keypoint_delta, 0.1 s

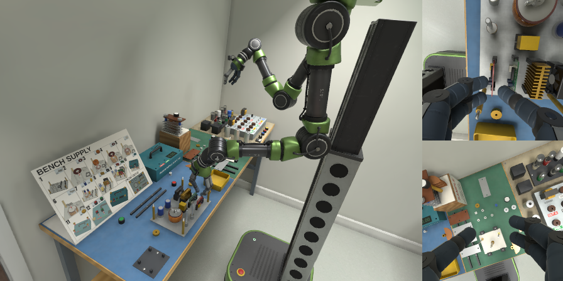R 134 313 1385, -31 93 20, 67 6 74, 42, tips 0 -30 145, 12 29 147, -12 29 146. L 14 659 795, 5 100 -2, -87 5 48, 12, tips 0 15 146, 12 -14 147, -12 -14 147. Base. Camera 1556, 4 46 89, 100 -9 0

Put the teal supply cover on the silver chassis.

R500500500503500503497499497t500500500i500500500m500500500 L488498497488501507513499492t500508500i500492500m500492500 B500500500
